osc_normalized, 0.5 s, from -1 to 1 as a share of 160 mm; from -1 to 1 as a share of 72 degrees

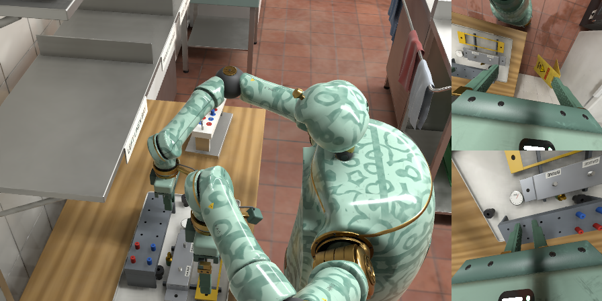R 485 -120 138, -1 -1 -100, 3 100 -1, 22. L 323 230 352, 0 1 -100, 0 100 1, 110. Base. Camera 233 870 1221, 7 -75 -66, -99 -11 2

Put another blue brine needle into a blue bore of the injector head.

[0.113, 0.664, -0.085, 0.001, -0.002, 0.015, 0.61, 0.000, 0.000, 0.000, 0.000, 0.000, 0.000, -1.00, 0.000, 0.000, 0.000]
